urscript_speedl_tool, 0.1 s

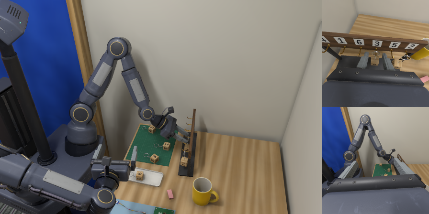R -160 709 690, 8 7 99, 100 -1 -8, 110. L 97 956 1004, 81 58 -13, -16 0 -99, 40. Camera 1883, -1 61 79, 100 2 0

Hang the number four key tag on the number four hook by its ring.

speedl(in_tool([0.000, 0.000, 0.000, 0.00, 0.00, 0.00]), a=5) # right
rq_move(0) # right
speedl(in_tool([-0.002, -0.004, 0.005, 0.00, 0.00, 0.00]), a=5) # left
rq_move(162) # left
